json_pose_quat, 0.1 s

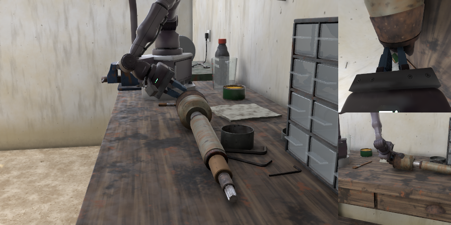R 215 -357 973, 72 46 -52, -49 -19 -85, 17. Camera 626 -1290 1169, -42 87 -25, 90 43 -2
{"arm": {"position": [0.215, -0.357, 0.973], "rotation": [0.440, -0.742, 0.458, -0.216], "gripper": 0.017}}

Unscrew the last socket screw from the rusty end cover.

{"arm": {"position": [0.216, -0.357, 0.972], "rotation": [0.414, -0.757, 0.464, -0.198], "gripper": 0.000}}
